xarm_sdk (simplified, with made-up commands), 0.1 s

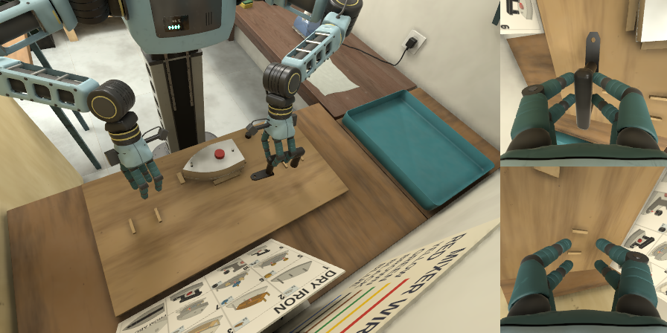R 453 -267 935, 39 -3 -92, 89 27 37, 33, tips 19 -24 131, 19 25 131, -19 25 131, -19 -25 131. L 525 81 945, 34 -3 -94, -94 9 -34, 21, tips 19 18 130, 19 -19 130, -19 -19 130, -19 18 131. Base. Camera 803 -249 1507, -42 36 -83, 49 86 13
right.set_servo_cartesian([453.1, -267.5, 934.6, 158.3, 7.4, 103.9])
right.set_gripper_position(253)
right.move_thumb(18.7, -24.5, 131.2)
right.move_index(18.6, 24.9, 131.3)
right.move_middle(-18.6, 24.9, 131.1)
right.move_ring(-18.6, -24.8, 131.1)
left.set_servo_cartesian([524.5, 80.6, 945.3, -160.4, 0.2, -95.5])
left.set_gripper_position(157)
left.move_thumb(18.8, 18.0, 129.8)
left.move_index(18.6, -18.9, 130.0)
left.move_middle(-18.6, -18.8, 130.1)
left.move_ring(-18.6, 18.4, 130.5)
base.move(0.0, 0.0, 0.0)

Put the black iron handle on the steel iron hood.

right.set_servo_cartesian([453.1, -267.4, 934.6, 158.3, 7.4, 103.9])
right.set_gripper_position(251)
right.move_thumb(18.7, -24.4, 131.2)
right.move_index(18.6, 24.8, 131.3)
right.move_middle(-18.6, 24.7, 131.2)
right.move_ring(-18.6, -24.6, 131.1)
left.set_servo_cartesian([477.8, 22.0, 958.7, -161.9, 0.2, -93.5])
left.set_gripper_position(47)
left.move_thumb(18.7, -5.3, 118.1)
left.move_index(18.6, 15.1, 111.0)
left.move_middle(-18.6, 16.1, 110.1)
left.move_ring(-18.6, -17.8, 109.0)
